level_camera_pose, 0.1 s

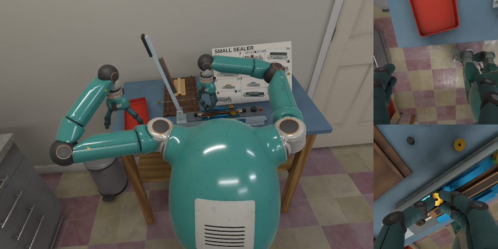R 43 732 957, -1 100 -1, 87 0 -48, 4, tips 0 -9 144, 12 12 146, -12 12 146. L -311 652 767, 0 100 0, 100 0 -8, 126, tips 0 75 145, 12 -74 147, -12 -74 147. Base. Camera 826, -5 66 75, 100 8 0
R511683489499600499587500452004t500500500i500500500m500500500 L422663442500600500600500492126t500500500i500500500m500500500 B500500500

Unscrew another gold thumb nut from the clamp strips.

R510683489499600499568500427011t500493501i500503500m500504500
